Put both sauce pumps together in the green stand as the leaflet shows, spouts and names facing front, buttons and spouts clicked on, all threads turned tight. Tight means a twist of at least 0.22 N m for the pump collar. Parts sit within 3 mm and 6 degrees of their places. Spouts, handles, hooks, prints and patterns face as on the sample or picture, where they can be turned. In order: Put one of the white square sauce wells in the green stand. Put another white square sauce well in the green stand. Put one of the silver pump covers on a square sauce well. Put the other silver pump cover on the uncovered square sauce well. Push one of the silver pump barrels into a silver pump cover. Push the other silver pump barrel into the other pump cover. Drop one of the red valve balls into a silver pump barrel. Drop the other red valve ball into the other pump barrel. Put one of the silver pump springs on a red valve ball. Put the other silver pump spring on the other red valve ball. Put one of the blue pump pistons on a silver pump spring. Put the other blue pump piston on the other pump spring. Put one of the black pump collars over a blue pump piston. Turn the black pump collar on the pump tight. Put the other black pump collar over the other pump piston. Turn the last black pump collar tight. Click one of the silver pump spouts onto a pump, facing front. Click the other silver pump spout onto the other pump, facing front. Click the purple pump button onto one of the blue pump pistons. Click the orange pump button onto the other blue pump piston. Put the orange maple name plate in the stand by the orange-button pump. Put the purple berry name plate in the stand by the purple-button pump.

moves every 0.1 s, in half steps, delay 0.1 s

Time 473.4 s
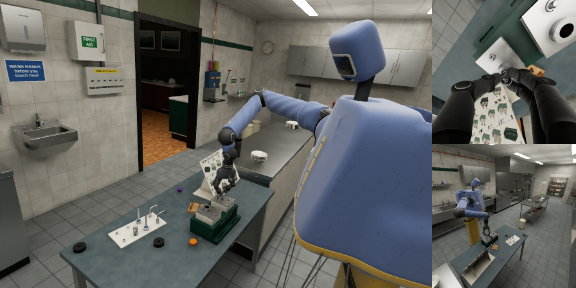C520 R525682554497598520402501478008t500485676i515514677m485516677e576551619

R501502511477500496500
R499504513476500494500
R498506511477500496500
R500506508486500498500
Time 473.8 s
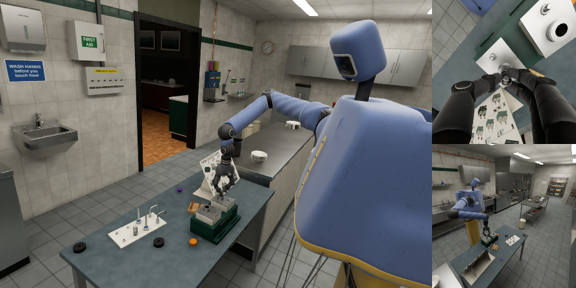C520 R524682557500600504402501478008t500485676i515514677m485516677e590552624

hold
hold
hold
R503494497
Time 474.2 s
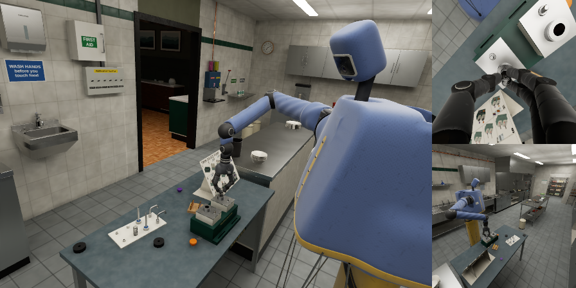C520 R524682557500600499402500478008t500485676i515514676m485516677e595553625

R503486497
R501482499
R501480499
hold
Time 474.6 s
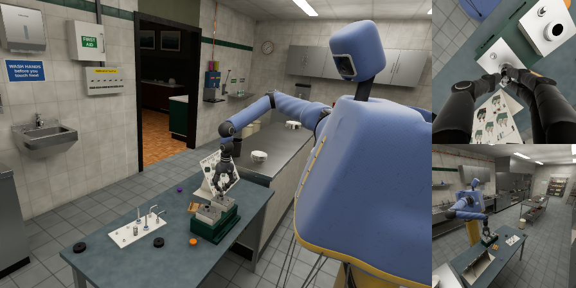C520 R524680558500600499402500478008t500485676i515514676m485516677e596552626

hold
hold
hold
hold
hold
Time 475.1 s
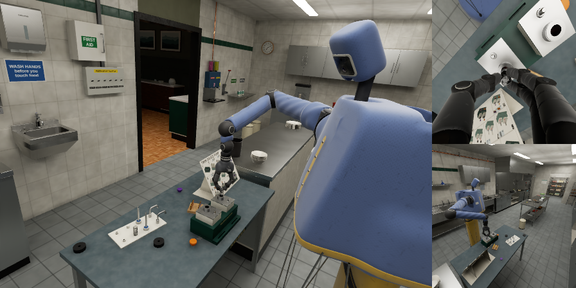C520 R524679558500600499402500478008t500485676i515514676m485516677e596552626

R501496496
hold
R500496497
hold
Ri500494499m500486495
hold
R504498493509500502500
